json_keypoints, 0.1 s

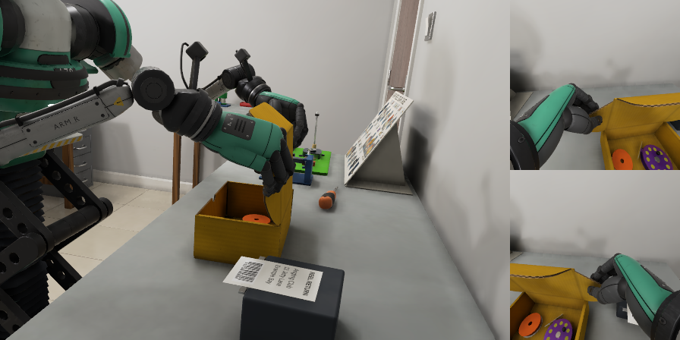R 602 -145 177, 18 63 -75, 98 -10 15, 0, tips 15 39 124, 22 53 126, 4 52 125, -13 50 122, -27 50 110. L 584 122 179, 26 -60 -75, -96 -21 -17, 0, tips 15 -39 124, 20 -54 125, 3 -52 126, -13 -49 122, -27 -50 109. Base. Camera 714 -755 344, -22 94 -26, 97 24 8
{"right": {"points": [580.1, -221.1, 267.8, 592.1, -144.3, 175.8, 611.8, -146.4, 178.9], "thumb": [15.4, 39.0, 124.3], "index": [21.7, 52.6, 125.9], "middle": [3.6, 51.7, 125.1], "ring": [-13.0, 49.7, 122.3], "little": [-27.2, 49.5, 109.6]}, "left": {"points": [552.4, 194.8, 269.5, 574.5, 120.3, 177.5, 593.7, 124.6, 180.8], "thumb": [15.2, -39.5, 124.1], "index": [20.4, -53.7, 125.1], "middle": [3.2, -51.5, 125.7], "ring": [-12.5, -49.4, 122.1], "little": [-27.2, -49.7, 109.4]}, "base": [0.0, 0.0, 0.000]}

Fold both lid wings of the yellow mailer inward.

{"right": {"points": [560.9, -216.3, 264.7, 583.8, -141.3, 173.3, 603.0, -145.8, 176.6], "thumb": [16.3, 53.9, 118.9], "index": [20.4, 45.0, 122.5], "middle": [4.0, 49.8, 123.6], "ring": [-12.0, 45.4, 120.3], "little": [-27.3, 50.3, 109.6]}, "left": {"points": [534.4, 188.9, 265.9, 567.6, 117.2, 175.1, 586.1, 124.0, 178.6], "thumb": [16.2, -52.5, 119.5], "index": [20.8, -48.1, 122.7], "middle": [4.1, -47.5, 123.6], "ring": [-11.7, -45.8, 120.2], "little": [-27.2, -49.6, 109.4]}, "base": [0.1, 0.0, 0.000]}
